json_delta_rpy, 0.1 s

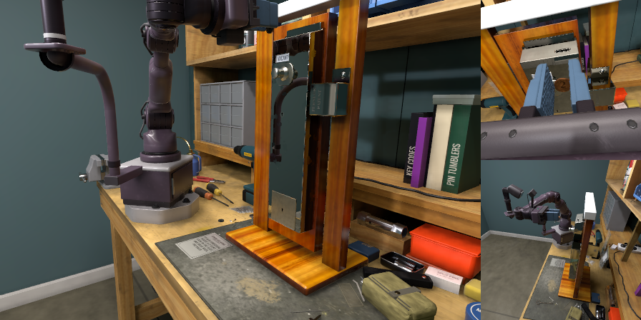R 368 -338 511, 70 71 7, 72 -70 0, 20. Camera 428 -892 368, -18 96 -20, 98 18 1

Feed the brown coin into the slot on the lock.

{"arm": {"position": {"x": 4.7, "y": 4.1, "z": 4.0}, "grip": 0.16}}
